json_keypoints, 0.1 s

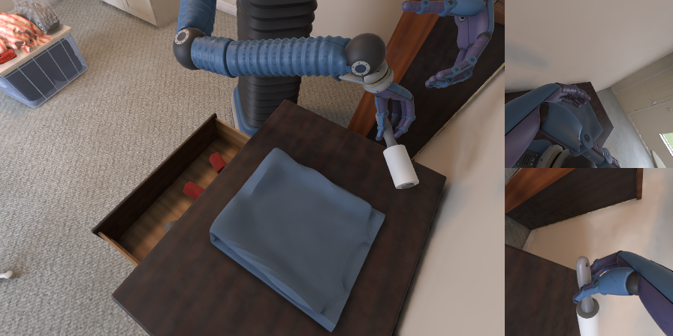R 868 109 458, 50 5 -87, -18 98 -5, 21, tips 16 27 145, 24 61 142, 7 64 143, -10 58 137. L 877 50 736, 16 -98 -12, -89 -20 41, 116, tips 15 27 139, 23 -111 142, 6 -111 142, -11 -112 137. Camera 1244 -322 1007, -51 10 -85, 18 98 1
{"right": {"points": [808.6, 103.6, 561.9, 871.8, 89.4, 458.8, 864.3, 129.3, 456.8], "thumb": [15.8, 26.8, 145.3], "index": [23.8, 60.5, 142.3], "middle": [6.8, 64.3, 142.9], "ring": [-10.1, 57.6, 137.2]}, "left": {"points": [857.1, 167.0, 750.4, 816.0, 35.9, 763.3, 937.4, 63.2, 708.0], "thumb": [15.1, 26.8, 138.8], "index": [23.0, -110.9, 142.2], "middle": [6.0, -110.8, 142.1], "ring": [-10.5, -111.5, 137.5]}}

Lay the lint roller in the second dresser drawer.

{"right": {"points": [803.3, 71.9, 561.9, 865.2, 62.4, 458.7, 860.7, 87.6, 456.9], "thumb": [17.1, 58.9, 141.2], "index": [20.2, 39.0, 133.4], "middle": [6.1, 49.4, 136.4], "ring": [-10.4, 53.1, 135.8]}, "left": {"points": [857.0, 166.8, 750.3, 815.9, 35.7, 763.3, 937.3, 63.0, 707.9]}}
